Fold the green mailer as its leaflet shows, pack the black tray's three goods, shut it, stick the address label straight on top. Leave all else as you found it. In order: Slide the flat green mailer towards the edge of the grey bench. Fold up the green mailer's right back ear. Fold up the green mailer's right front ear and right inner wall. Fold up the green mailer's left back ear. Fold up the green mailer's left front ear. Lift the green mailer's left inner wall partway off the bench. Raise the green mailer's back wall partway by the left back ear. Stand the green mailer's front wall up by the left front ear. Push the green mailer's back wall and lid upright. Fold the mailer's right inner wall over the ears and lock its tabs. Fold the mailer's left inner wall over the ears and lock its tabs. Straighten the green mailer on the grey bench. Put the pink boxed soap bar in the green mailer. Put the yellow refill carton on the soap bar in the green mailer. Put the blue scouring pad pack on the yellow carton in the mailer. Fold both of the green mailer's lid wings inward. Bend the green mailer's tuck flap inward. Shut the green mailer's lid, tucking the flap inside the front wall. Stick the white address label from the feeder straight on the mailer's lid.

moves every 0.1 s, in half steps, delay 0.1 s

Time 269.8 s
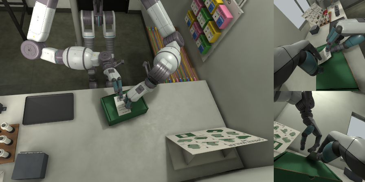C559 R510716369533555424505418443000t522550653i525566655m509556578e376719440 L526717359500600500580500561026t522465653i530418655m506419655e596698470

R493524517502500500500e492506513 L448542474500522502500
R495528515504500503500 L474542489
R496524511 L493526497498502500500
R499514506 L502520500
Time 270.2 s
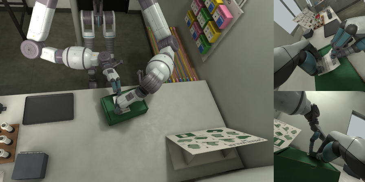C559 R509722372533557425506419441000t522550653i525566655m509556578e374721443 L516725354500600501587500550026t522465653i530418655m506419655e586699461

R499506504 L500520500
L500516500500500500500
Lm500499500
hold
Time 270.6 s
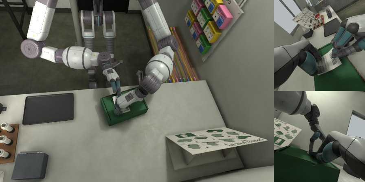C559 R509723373532557424506419442000t522550653i525566655m509556578e374721444 L516726354500600500587500549026t522466653i530419655m506419655e586700461

hold
R500498498500498502500t501503499i500496498
R501496496499496506500t501500500i500499500
R503494494499496506500t500499500i500501500
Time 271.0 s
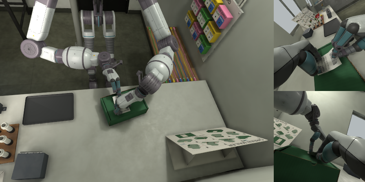C559 R509723373533557425507419442000t522550653i525567654m509556578e373721444 L516726354500600500587500549026t522466653i530419655m506419654e586700461

R503494494497496506500 Li499500500m501499500
R503496496497496506500i500501500 Lt499499500
R501496496499496506500i501500500
R503496494499494506500t501497500i500503500
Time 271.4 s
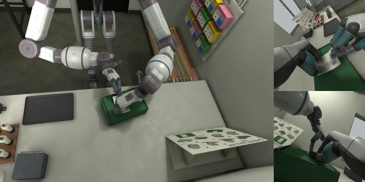C559 R509722373532557424513418444000t522549653i525568655m509556578e372719442 L516726354500600500587500549027t521466653i529419655m506418654e586700461

R503496494497494506500t501498500i500502500m500500501 Lt500499500
R503496494497496506500t501494500i499505500
R503494494497494506500t501496500i499502500m500499505e493484484 Lm499500501
R503494494499494506500t501492500i499505500m500499507 Li501500500
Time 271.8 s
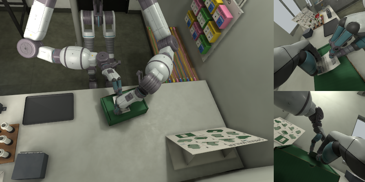C559 R510721372532557425518418446000t521545653i525571655m509556579e371717441 L516726354500600500587499549027t521466653i529419655m507418654e586700461

R503496494499496508500i499503500m500501505
R505496495497494507500t501492500i499506500m500501505
R505494495497494506500t501490500i499508500m500501504
R505496497499496506500t501487500i499510500
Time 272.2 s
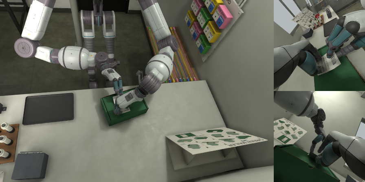C559 R510720371532557424525418449009t521536653i524576655m509556587e370714438 L516726354501600500587500549026t521466653i530419655m506419655e586700461

R502498500499496506500t501485500i498510500m500500503
R493496517t501489500 Lm500499500
R479492537m500500502e475496514 Li499500500
R466490540504500501500t500501500m500499502e462490515
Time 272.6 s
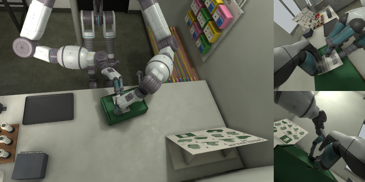C559 R509719374533557425529418450030t522521653i522587655m509556590e368713437 L516726354500600500587500549026t522465653i530419655m506419654e586700461

R456490526508498501500t500506500e455482512 L500512502
R436488496516496503500t499507500e433456501 L496496511
R417484468524496503500m499499501e414428494 L491480525
R408476450524494504500e408410493 L482478539
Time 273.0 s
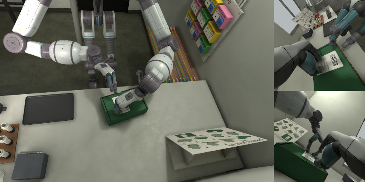C559 R498716377533564430531423444025t522526653i522588655m509555592e357708439 L516725355500600500587500549026t521465653i529419655m506418654e586700462

R410478448521494508500e411406495 L479492549
R412480447519494508500e419406499 L485512536t500501500
R415476443517494507500e426406504 L496516511
R413480441517494509500e431408509 L500524500
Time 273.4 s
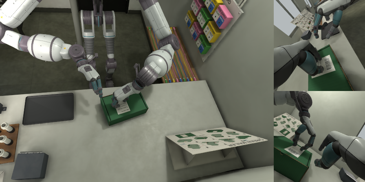C559 R478712366532575442537434435023t521527653i522588655m508554593e339689438 L512724363500600500587500549026t521465653i529419655m506418654e589702466

R419480444515494509500e441414511 L500522498
R449486466509496504500 L500514500
R483496491504498501500
R500504500 Lt501499500i501500500
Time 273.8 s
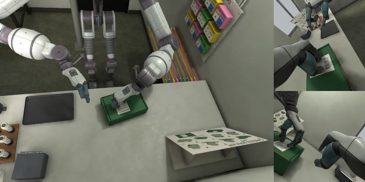C559 R465708357531581450542441431023t521527653i522588655m508554593e327672440 L512726363500600500587500549027t520466653i529419654m506418654e589702467

Lm500501500
hold
hold
R500502498 Lt502499500
hold
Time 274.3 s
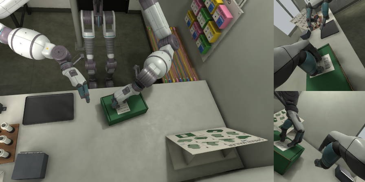C559 R465709357531581450542441431023t521527653i522588655m508554593e327672440 L512726363500600500587500549026t521466653i530419654m506419654e589702467

R500502498
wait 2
L497494507m500499500
L492478519i499499500
L488476530
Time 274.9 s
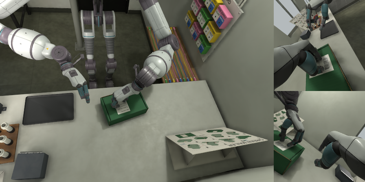C559 R465709357531581450542441431023t521527653i522588655m508554593e327672440 L512726364500600500587499549026t522465653i530419655m506419654e589702467

L484490540t499500500i499500500
L488510530i500501500
R500502500 L494520509
L498524498
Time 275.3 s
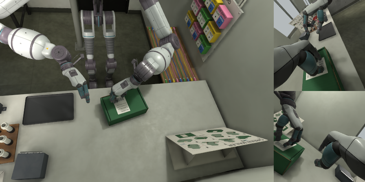C559 R465709357531581450542441431023t521527653i522588655m508554593e327672440 L509724371500600500587500550026t522465653i529419655m506418654e591703470

L500524498
L500514500
hold
Lt500501500i501499500
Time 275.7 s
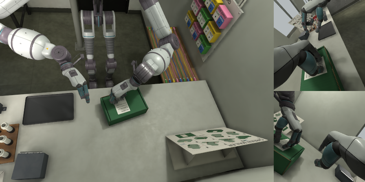C559 R465709357531581450542441431023t521527653i522588655m508554593e327672440 L509727370500600500587500549026t521465653i529419654m506418654e590704471

Lm500501500
hold
hold
Rt500498501i499503500 L502490500t500501501
Rt500494501i499507500 L504466503500498500500t500504501i500496501m500497501
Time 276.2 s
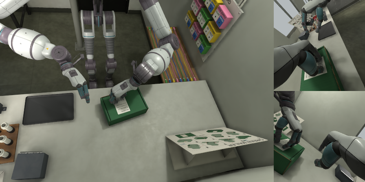C559 R465709357531581450542441431023t521527653i522588655m508554593e327672440 L509727370500600500587500549026t521465653i530419654m506419654e590704471

Rt500491500i499510500 L520446512500490502500t500506500i500494500m500493500
Rt501489500i500511500 L538440524500478502500t500508500i499491500m500490500
Rt501489500i500511500 L555440533500470500500t500510500i499490500m500489500
Rt500492500i500508500 L558440535500468500500t500511500i500489500m500489500
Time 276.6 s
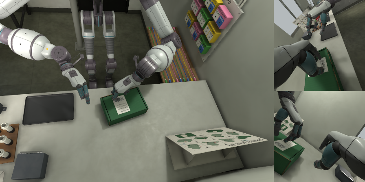C559 R465709357531581450542441431037t521518653i521598655m508554593e327672440 L513717373500600500583500556038t521471653i530413655m506413654e595702473

L560440536500466500500t500511500i500489500m500490500
L560442536502466500500t500511500i500489500m500490500
Rt500499500 L560440538502466500500t500509500i500492500m500492500
L554444535502468500500
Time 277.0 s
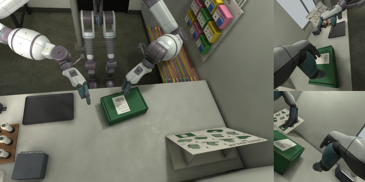C559 R465709357531581450542441431049t521511653i521606655m508554593e327672441 L526704380500600500566501575065t521484654i530399655m506399655e605697482

L535466521500482498500
L513490507500494498500
hold
hold
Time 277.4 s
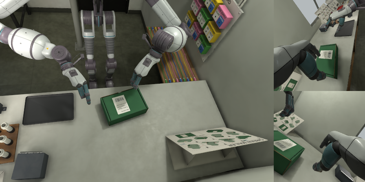C559 R465709357531581450542441431049t521510653i521606655m508554593e327672441 L534696386500600499553501584075t521490654i530395655m506394654e610693487

hold
hold
hold
hold
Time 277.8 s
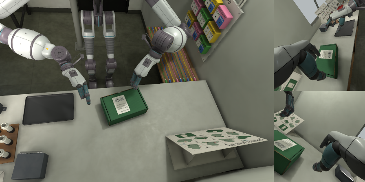C559 R465709357531581450542441431049t521510653i521606655m508554593e327672440 L534696385500600500553500584075t521490654i530394655m506394654e610693487

hold
hold
hold
hold
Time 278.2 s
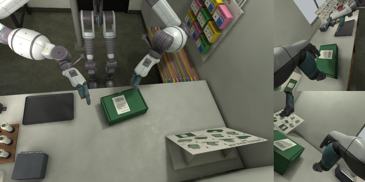C559 R465709357531581450542441431049t521510653i521606655m508554593e327672440 L534696385500600500554500584075t521490654i530394655m506394654e610693487

hold
hold
hold
hold
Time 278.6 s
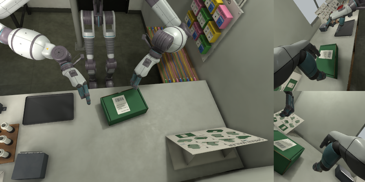C559 R465709357531581450542441431049t521510653i521606655m508554593e327672440 L534696385500600500554500584075t521490654i530394655m506394654e610693487

done
